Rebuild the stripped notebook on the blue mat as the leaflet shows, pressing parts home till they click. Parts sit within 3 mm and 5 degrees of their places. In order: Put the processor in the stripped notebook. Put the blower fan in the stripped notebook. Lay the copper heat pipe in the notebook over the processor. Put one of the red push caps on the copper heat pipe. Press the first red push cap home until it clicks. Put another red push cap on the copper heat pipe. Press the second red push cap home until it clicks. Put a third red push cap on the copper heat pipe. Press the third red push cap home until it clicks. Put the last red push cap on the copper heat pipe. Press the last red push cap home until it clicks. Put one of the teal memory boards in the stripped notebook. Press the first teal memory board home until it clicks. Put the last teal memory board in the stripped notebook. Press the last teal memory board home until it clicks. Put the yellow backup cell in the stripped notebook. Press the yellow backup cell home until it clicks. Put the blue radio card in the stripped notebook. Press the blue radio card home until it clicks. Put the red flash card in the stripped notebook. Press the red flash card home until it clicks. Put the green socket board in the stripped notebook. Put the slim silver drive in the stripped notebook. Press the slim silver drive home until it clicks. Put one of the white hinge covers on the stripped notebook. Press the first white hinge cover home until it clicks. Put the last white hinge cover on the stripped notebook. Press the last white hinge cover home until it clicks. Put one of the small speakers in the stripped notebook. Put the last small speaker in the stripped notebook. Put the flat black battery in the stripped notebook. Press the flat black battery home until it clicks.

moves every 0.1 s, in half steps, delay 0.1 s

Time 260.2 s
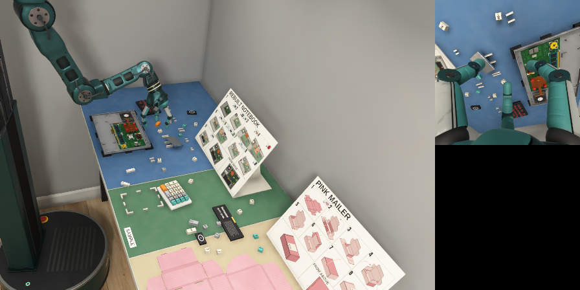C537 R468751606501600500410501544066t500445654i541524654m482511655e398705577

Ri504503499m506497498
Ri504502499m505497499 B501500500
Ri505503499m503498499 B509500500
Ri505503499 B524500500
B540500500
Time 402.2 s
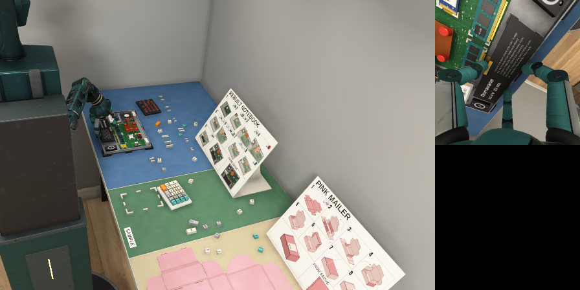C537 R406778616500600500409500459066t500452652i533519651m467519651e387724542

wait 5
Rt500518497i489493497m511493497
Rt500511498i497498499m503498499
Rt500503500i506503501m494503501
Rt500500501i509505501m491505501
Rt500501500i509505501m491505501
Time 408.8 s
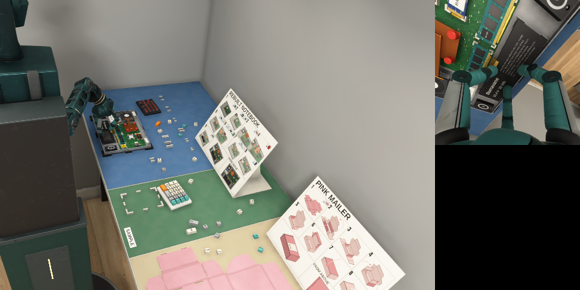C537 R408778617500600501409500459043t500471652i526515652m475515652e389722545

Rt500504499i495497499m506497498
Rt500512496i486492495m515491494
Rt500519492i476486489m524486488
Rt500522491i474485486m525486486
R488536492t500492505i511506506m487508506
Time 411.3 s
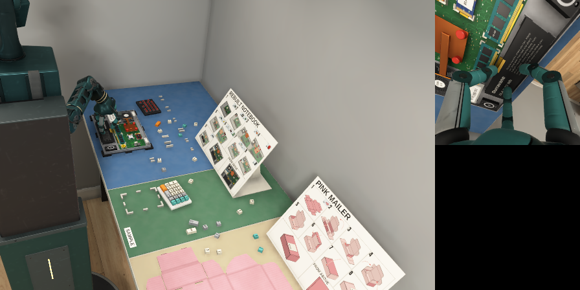C537 R409777620499600501408499461051t500470653i531518654m469518655e390720547

Ri503501502m505497498
R499506496t500496499i506504501m502499497
R499478499t500491500i513507500m495503498
R499446499t500486500i519511499m488507499
R499420499503500500500t500483500i513508497m485509500
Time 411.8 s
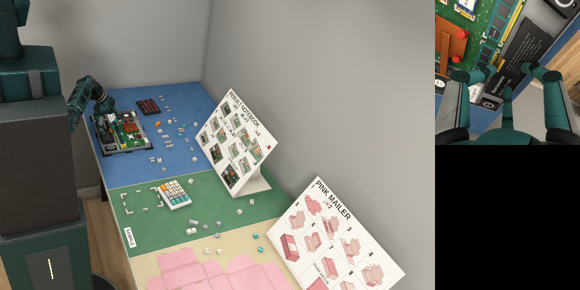C537 R409775620499600501408500460055t500466652i535520655m471516652e389720546

R500422497t500482500i509505497m484509500
R499440499t500488500i504502498
R500464500
R500482503
R501490501
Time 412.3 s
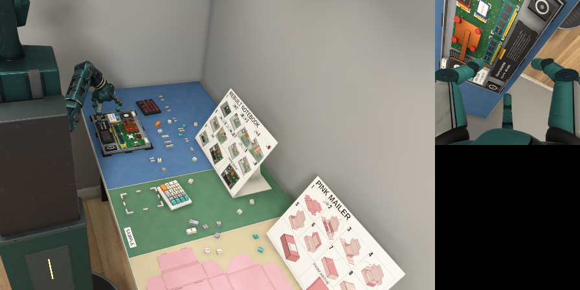C537 R409759619499600502408500460094t500445653i549528652m453527652e389719548

hold
hold
hold
R499500501
hold
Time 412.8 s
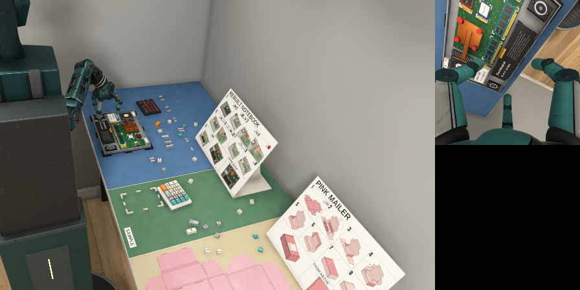C537 R409757619499600502408500460095t500444653i549528652m452528652e389718548

hold
hold
hold
hold
hold
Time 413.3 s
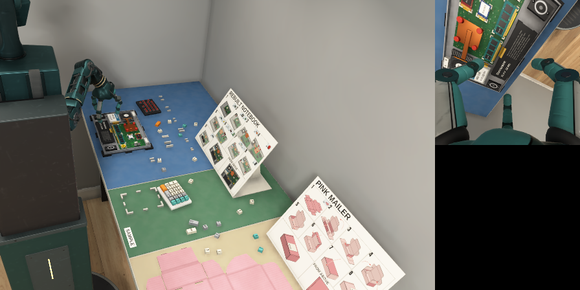C537 R409757620499600502408500460095t500444653i549528652m452528652e389718548

hold
hold
hold
hold
hold
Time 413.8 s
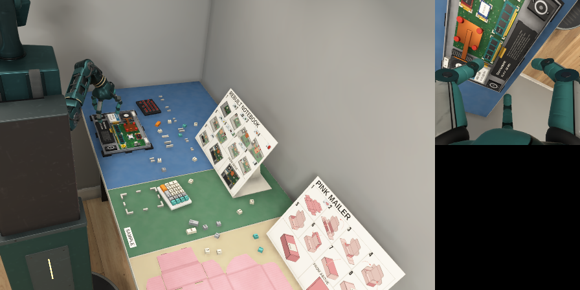C537 R409757620499600502408500460095t500444653i549528652m452528652e389718548

done
